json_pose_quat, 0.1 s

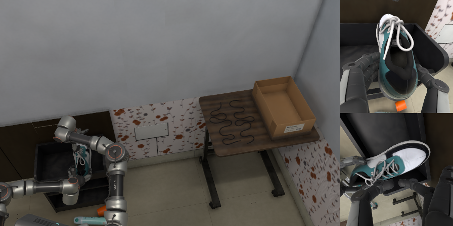R 707 -216 569, 6 -8 -99, 88 -46 10, 8, tips 0 -14 129, 23 101 131, 0 12 131, -23 101 131. L 603 -184 470, 84 -34 -43, -38 -93 -1, 75, tips 0 48 145, 23 -42 147, 0 -44 147, -23 -48 147. Base. Camera -541 -318 2212, 60 -22 -77, -36 -93 -2
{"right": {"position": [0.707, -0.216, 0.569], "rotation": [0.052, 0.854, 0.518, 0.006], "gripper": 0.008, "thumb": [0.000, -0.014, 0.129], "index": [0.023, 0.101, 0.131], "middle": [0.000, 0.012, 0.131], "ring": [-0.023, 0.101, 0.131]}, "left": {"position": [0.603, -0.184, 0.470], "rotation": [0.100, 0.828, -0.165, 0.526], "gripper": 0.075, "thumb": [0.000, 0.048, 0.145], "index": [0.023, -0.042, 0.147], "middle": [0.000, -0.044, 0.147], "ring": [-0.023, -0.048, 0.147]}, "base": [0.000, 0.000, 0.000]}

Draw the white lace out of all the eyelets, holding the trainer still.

{"right": {"position": [0.707, -0.208, 0.563], "rotation": [0.076, 0.887, 0.456, 0.011], "thumb": [0.000, -0.014, 0.130], "index": [0.023, 0.103, 0.129], "ring": [-0.023, 0.103, 0.129]}, "left": {"position": [0.604, -0.184, 0.469], "gripper": 0.060, "thumb": [0.000, 0.024, 0.142], "index": [0.023, -0.027, 0.145], "middle": [0.000, -0.029, 0.145], "ring": [-0.023, -0.035, 0.147]}}
